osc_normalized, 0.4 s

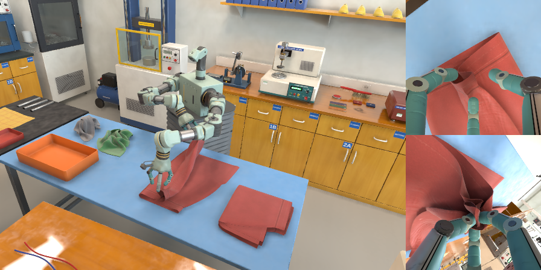R 273 350 147, -21 65 -73, -42 62 67, 4, tips 0 -1 147, 10 10 146, -12 9 144. L 595 532 77, 16 2 -99, 50 -87 6, 53, tips 0 35 147, 30 -17 147, -30 -17 147. Base. Camera 1036 1470 940, -51 -70 -50, -83 56 5

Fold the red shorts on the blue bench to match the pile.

[0.000, 0.000, 0.000, 0.000, 0.000, 0.000, 0.43, 0.000, 0.000, 0.000, 0.000, 0.000, 0.000, 0.000, 0.000, 0.000, -0.034, 0.021, -0.151, 0.046, 0.039, 0.000, 0.26, 0.000, 0.000, 0.000, 0.000, 0.000, 0.000, 0.000, 0.000, 0.000, 0.000, 0.000, 0.000]
